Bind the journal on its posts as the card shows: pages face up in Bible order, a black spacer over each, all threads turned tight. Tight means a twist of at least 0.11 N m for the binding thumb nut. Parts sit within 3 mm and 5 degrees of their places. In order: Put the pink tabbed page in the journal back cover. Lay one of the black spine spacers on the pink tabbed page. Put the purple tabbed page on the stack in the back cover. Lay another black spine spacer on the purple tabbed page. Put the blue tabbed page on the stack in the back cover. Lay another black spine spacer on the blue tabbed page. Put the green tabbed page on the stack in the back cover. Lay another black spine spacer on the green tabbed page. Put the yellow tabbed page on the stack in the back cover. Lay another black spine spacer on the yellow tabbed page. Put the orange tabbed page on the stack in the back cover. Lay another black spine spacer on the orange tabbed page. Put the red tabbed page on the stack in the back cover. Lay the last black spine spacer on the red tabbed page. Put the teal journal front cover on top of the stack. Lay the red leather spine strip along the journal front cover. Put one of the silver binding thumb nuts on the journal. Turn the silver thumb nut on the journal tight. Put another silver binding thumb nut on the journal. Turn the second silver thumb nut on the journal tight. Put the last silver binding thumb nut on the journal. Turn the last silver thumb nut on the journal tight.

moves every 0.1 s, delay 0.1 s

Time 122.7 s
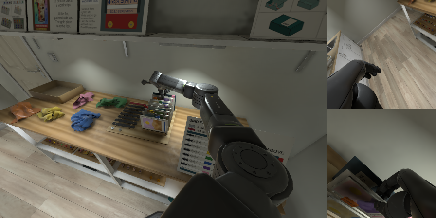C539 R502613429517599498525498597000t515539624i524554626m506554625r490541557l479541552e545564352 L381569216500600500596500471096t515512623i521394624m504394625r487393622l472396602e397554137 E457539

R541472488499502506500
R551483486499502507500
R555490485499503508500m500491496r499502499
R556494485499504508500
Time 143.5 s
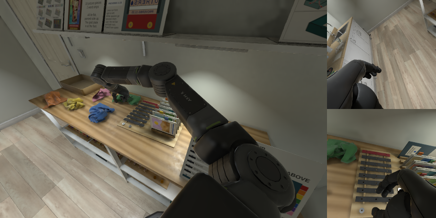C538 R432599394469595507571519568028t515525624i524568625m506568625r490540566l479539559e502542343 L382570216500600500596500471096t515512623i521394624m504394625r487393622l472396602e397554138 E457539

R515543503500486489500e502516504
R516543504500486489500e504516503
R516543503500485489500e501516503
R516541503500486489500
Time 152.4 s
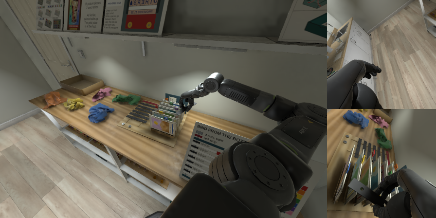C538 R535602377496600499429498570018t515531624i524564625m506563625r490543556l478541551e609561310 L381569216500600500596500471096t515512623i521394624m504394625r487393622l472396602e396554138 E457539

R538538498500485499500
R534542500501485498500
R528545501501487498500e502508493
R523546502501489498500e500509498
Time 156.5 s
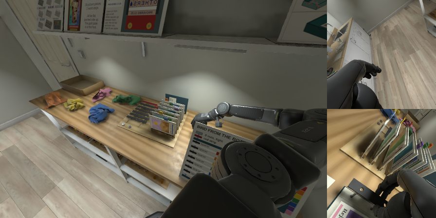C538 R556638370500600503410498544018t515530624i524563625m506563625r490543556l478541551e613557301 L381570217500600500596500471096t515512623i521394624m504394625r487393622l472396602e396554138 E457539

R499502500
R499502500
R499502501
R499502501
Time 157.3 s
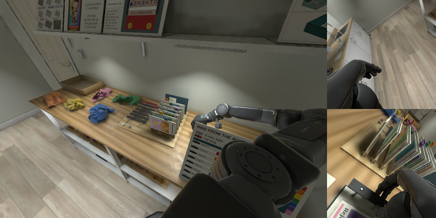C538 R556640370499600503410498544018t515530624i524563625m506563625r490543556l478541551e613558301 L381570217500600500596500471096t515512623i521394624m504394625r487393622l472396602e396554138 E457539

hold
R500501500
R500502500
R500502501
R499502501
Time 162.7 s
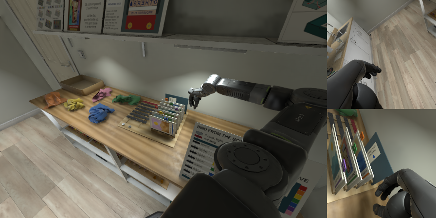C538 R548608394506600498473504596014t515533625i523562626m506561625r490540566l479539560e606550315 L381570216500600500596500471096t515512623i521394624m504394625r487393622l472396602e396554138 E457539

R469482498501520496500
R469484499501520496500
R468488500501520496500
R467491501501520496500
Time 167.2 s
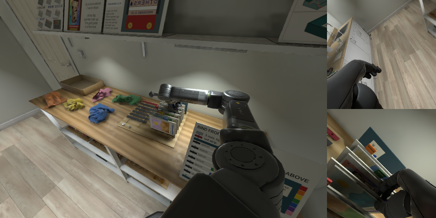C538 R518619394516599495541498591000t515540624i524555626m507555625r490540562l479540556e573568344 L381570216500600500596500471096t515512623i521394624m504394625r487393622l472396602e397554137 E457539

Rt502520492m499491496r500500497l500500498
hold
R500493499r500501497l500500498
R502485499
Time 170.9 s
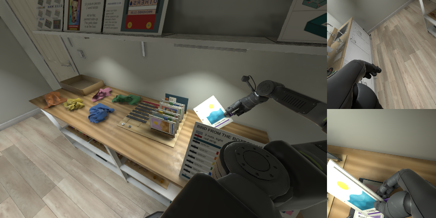C538 R591605371432572488545554571000t516540624i524555626m507555625r490543556l478542551e618552280 L381569217500600500596500471096t515512623i521394624m504394625r487393622l472396602e396554138 E457539

B494498500
B487495500
B479492500
R502499499 B472489500
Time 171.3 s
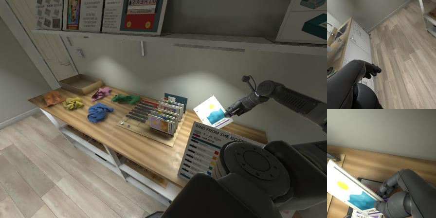C539 R592605370432572488545554571000t516540624i524555626m507555625r490543556l478542551e618552280 L382570216500600500596500471096t515512623i521394624m504394625r487393622l472396602e396554138 E457539

B465487500
B460485500
B456484500
R499499500 B452482500
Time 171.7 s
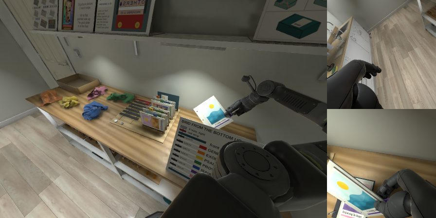C538 R591605370432572488545554571000t516540624i524555626m507555625r490543556l478542551e616552281 L381569216500600500596500471096t515512623i521394624m504394625r487393622l472396602e394554139 E457539

B449481500
B446480500
B444479500
B445479500
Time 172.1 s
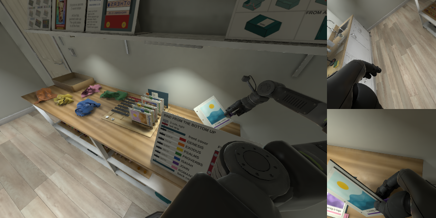C538 R591605370432572488545554571000t516540624i524555626m507555625r490543556l478542551e615552281 L381569216500600500596500471096t515512623i521394624m504394625r487393622l472396602e393554139 E457539

B445479500
B447480500
B449481500
B453483500
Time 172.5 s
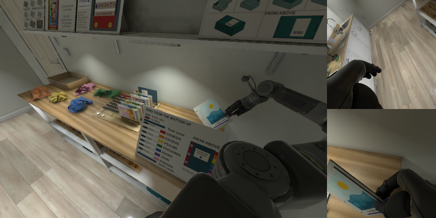C538 R591605371432572488544554571000t516540624i524555626m507555625r490543556l478542551e615552282 L381569217500600500596500471096t515512623i521394624m504394625r487393622l472396602e393554140 E457539

B457484500
B462486500
B468488500
B475490500
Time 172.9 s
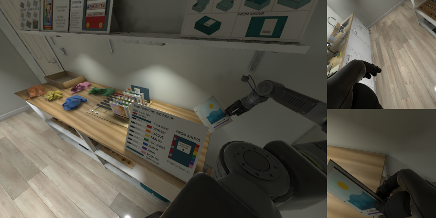C538 R591605371432572488544554571000t516540624i524555626m507555625r490543556l478542551e615552282 L381569217499600500596501471096t515512623i521394624m504394625r487393622l472396602e393554140 E457539

B481493500
B488496500
hold
hold
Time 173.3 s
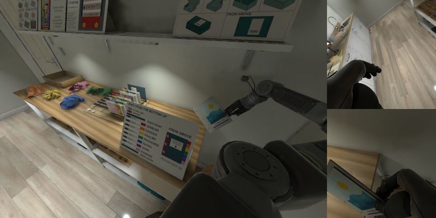C538 R590605371432572488544554571000t516540624i524555626m507555625r490543556l478542551e617552281 L380569217500600500596500471096t515512623i521394624m504394625r487393622l472396602e394554139 E457539

hold
hold
hold
hold
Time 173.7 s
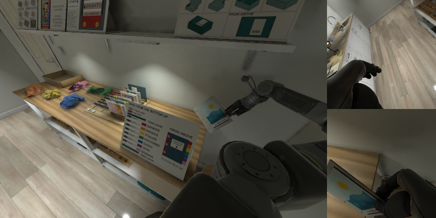C538 R591605371432572488545554571000t516540624i524555626m507555625r490543556l478542551e618552280 L381569217500600500596500471096t515512623i521394624m504394625r487393622l472396602e396554138 E457539

hold
hold
hold
hold
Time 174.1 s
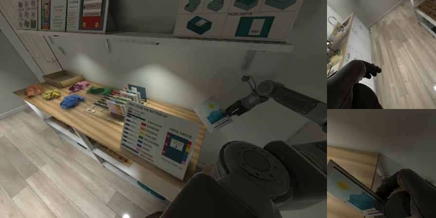C538 R591605371432572488545554571000t516540624i524555626m507555625r490543556l478542551e618552280 L381569217500600500596500471096t515512623i521394624m504394625r487393622l472396602e396554138 E457539

hold
R493499501
R485500504499502501500
R473503508496506503500
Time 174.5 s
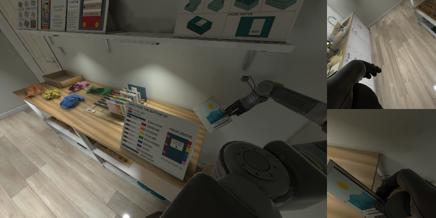C538 R590605371432572488545554571000t516540624i524555626m507555625r490543556l478542551e618552280 L381569217500600500596500471096t515512623i521394624m504394625r487393622l472396602e396554138 E457539

R464507511493510504500
R457509513491513506500
R456510514490515506500
R454511515490515507500
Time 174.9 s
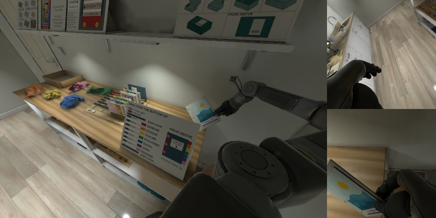C538 R575608375426566492550564558000t516540624i524555626m507555625r490543556l478542551e617550287 L381569217500600500596500471096t515512623i521394624m504394625r487393622l472396602e396554138 E457539

R454511515490516507500
R453511515490516507500e490505531
R453511515490516507500
R452511515490516507500
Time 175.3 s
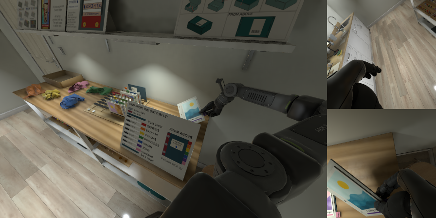C538 R554613382418557501554577534000t516540624i524555626m507555625r490543556l478542551e612551303 L381569217500600500596500471096t515512623i521394624m504394625r487393622l472396602e396554138 E457539

R452511515490516507500
R452510512490515507500
R452510509490515507500
R452509506489515507500
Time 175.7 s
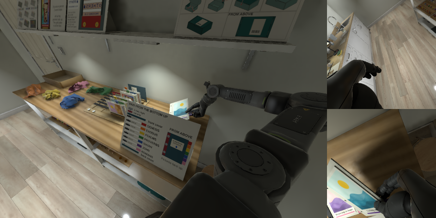C538 R535617388414550512551585511000t516540624i524555626m507555625r490543556l478542551e605553315 L381569216500600500596500471096t515512623i521394624m504394625r487393622l472396602e396554138 E457539

R452508502489515507500
R451507499489514508500
R453508497490513507500
R459511498492510506500
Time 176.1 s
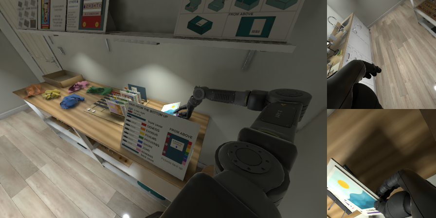C538 R518620388413544520543590491000t516540624i524555626m507555625r490543556l478542551e600555323 L381569216500600500596500471096t515512623i521394624m504394625r487393622l472396602e396554138 E457539

R467513501494506504500
R479512503497503502500
R487509503
R494504502500501500500
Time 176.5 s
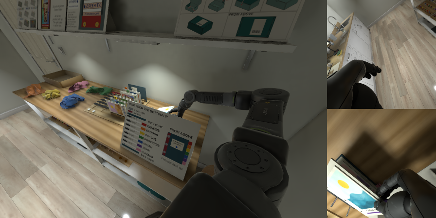C538 R507625389412542524538591481000t516540624i524555626m507555625r490543556l478542551e593558330 L381569216500600500596500471096t515512623i521394624m504394625r487393622l472396602e397554137 E457539

R498501501
hold
hold
hold
hold
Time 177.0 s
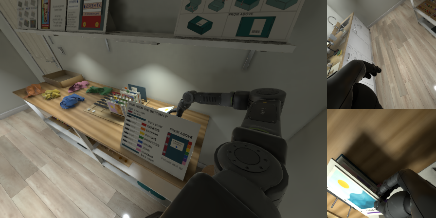C538 R506626389413542525538591481000t516540624i524555626m507555625r490543556l478542551e592558331 L381569216500600500596500471096t515512623i521394624m504394625r487393622l472396602e396554138 E457539

R500499500
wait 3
R498500501502500501500
R496501502503501504500
R493503504506502507500
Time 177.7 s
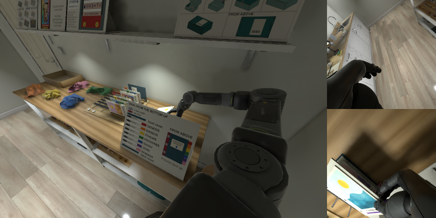C538 R506626389412540526537591482000t516539624i524555626m507555625r490543556l478542551e592558331 L381569216500600500596500471096t515512623i521394624m504394625r487393622l472396602e396554138 E457539

R489505505508502510500
R485509507509502512500
R482512509509502512500
R480515510507501511500
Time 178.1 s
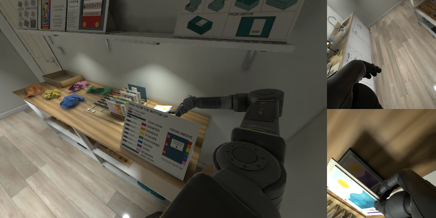C538 R501628392408524532523597491000t516539624i524555626m507555625r490543556l478542551e592559332 L381569216500600500596500471096t515512623i521394624m504394625r487393622l472396602e396554138 E457539

R480517510505500510500
R485517507504500507500
R492515504503500505500
R497511501
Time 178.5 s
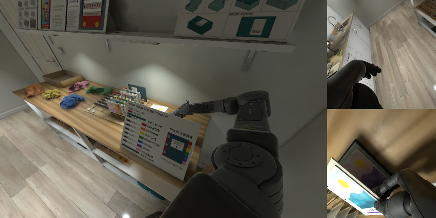C539 R494634395406511533511599498000t516539624i524555626m507554625r490543556l478542551e587564335 L381569216500600500596500471096t515512623i521394624m504394625r487393622l472396602e397554137 E457539

R500509500
R501505500
R501504500
R501502499
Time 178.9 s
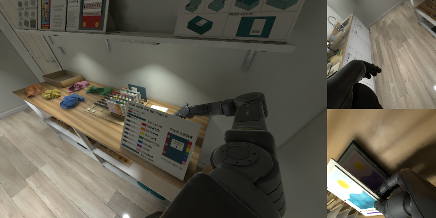C538 R494638395406509533509600499000t516539624i524555626m507555625r490543556l478542551e585566336 L381569216500600500596500471096t515512623i521394624m504394625r487393622l472396602e396554138 E457539

R501501499
R502501499
R502501499
R501502499
